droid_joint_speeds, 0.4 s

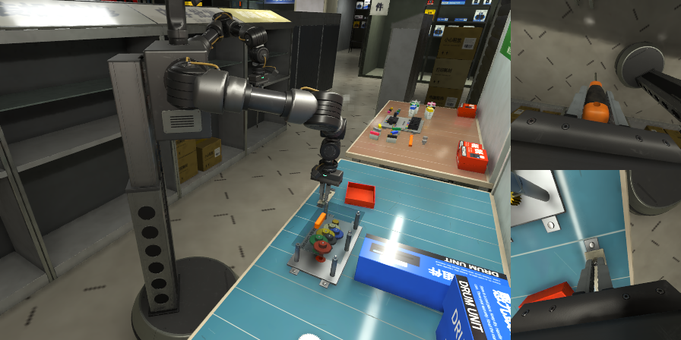R joints 82 13 -116 74 -62 0 -75, 560 -154 26, 0 0 -100, -74 67 0, 8. L joints 129 57 -125 130 -77 15 115, 400 380 290, 0 0 -100, -69 -72 0, 33. Torso joints 802. Base. Camera 83 -1112 661, 18 87 -45, 98 -20 2

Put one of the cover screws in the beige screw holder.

[0.00, 0.00, 0.00, -0.01, 0.00, 0.00, 0.00, 0.78, 0.00, 0.00, 0.00, 0.00, 0.00, 0.00, 0.00, 0.99, 0.000, 0.000, 0.000, 0.000]
